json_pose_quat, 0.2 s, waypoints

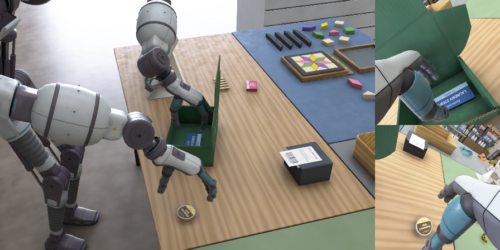R 752 -539 105, -1 0 -100, 100 2 -1, 119, tips 22 -14 152, 30 130 153, 6 130 154. L 716 -211 110, 0 -1 -100, -100 -3 0, 73, tips 21 -12 153, 30 -105 155, 6 -105 154. Base. Camera 916 -1383 941, -14 80 -58, 99 15 -4
{"right": {"position": [0.752, -0.539, 0.105], "rotation": [0.003, -0.701, -0.714, 0.002], "gripper": 0.119, "thumb": [0.022, -0.014, 0.152], "index": [0.030, 0.130, 0.153], "middle": [0.006, 0.130, 0.154]}, "left": {"position": [0.716, -0.211, 0.110], "rotation": [0.002, 0.719, -0.695, 0.005], "gripper": 0.073, "thumb": [0.021, -0.012, 0.153], "index": [0.030, -0.105, 0.155], "middle": [0.006, -0.105, 0.154]}, "base": [0.000, 0.000, 0.000]}

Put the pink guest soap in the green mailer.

{"left": {"position": [0.684, -0.182, 0.130], "rotation": [0.003, 0.719, -0.695, 0.001], "gripper": 0.078, "thumb": [0.021, -0.009, 0.153], "index": [0.030, -0.107, 0.155], "middle": [0.006, -0.107, 0.154]}}
